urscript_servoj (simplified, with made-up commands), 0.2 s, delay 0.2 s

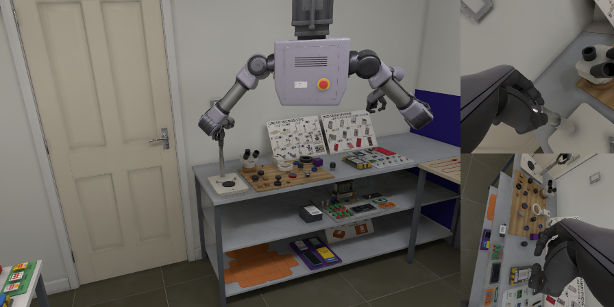R joints 11 44 126 66 -95 -60, 458 -353 1213, 34 -25 -91, 11 97 -22, 4, tips 15 33 108, 22 60 109, 5 44 74, -11 40 66, -27 38 59. L joints -14 43 98 23 -49 31, 421 525 1008, -1 1 -100, -95 -30 1, 15, tips 16 -32 124, 22 -60 125, 5 -64 125, -11 -40 59, -27 -38 54. Torso joints 762. Base. Camera -1480 -13 1639, 92 23 -33, 23 -97 -5
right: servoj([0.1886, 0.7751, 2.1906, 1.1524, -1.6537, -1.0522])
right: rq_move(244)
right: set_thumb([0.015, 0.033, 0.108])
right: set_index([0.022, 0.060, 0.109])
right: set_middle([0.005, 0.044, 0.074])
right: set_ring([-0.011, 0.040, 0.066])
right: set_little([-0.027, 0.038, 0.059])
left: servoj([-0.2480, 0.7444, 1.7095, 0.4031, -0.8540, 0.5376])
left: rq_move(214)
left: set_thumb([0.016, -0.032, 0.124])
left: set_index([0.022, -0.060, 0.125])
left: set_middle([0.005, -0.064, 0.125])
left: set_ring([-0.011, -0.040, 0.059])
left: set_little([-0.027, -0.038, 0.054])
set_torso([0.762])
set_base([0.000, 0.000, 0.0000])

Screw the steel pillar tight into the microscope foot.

right: servoj([0.1888, 0.7746, 2.1918, 1.1505, -1.6552, -1.0518])
right: set_thumb([0.015, 0.032, 0.109])
right: set_index([0.022, 0.061, 0.109])
right: set_ring([-0.012, 0.040, 0.065])
left: servoj([-0.1849, 0.9318, 1.5755, 1.2661, -0.8212, -0.5739])
left: rq_move(253)
left: set_thumb([0.016, -0.046, 0.119])
left: set_index([0.021, -0.053, 0.123])
left: set_middle([0.005, -0.056, 0.122])
left: set_ring([-0.011, -0.041, 0.056])
left: set_little([-0.027, -0.039, 0.052])
